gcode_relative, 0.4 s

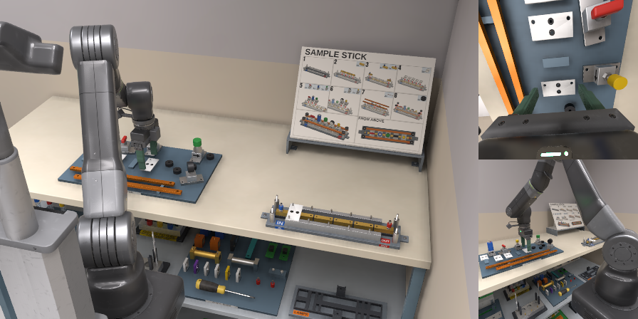R 567 139 45, 0 0 -100, 100 -1 0, 80. Base. Camera -699 -518 933, 81 23 -54, 26 -96 -1

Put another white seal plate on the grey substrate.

G91 G1 X0.2 Y-1.6 Z-1.6
